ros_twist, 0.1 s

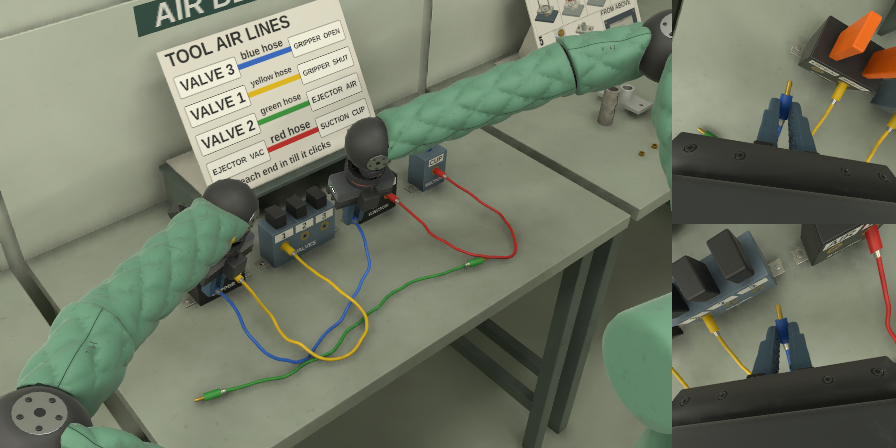R 790 -266 108, 29 -11 -95, -36 -93 0, 12. L 836 36 109, 31 2 -95, 8 -100 0, 12. Base. Camera 14 598 1038, 53 -56 -63, -73 -69 -1

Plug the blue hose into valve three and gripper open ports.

right_twist: {linear: {x: 0.025, y: 0.029, z: -0.071}, angular: {x: 0.00, y: 0.00, z: 0.53}}
right_gripper: {position: 0.000}
left_twist: {linear: {x: 0.011, y: -0.075, z: -0.071}, angular: {x: -0.01, y: -0.02, z: -0.54}}
left_gripper: {position: 0.000}
cmd_vel: {linear: {x: 0.000, y: 0.000}, angular: {z: 0.00}}
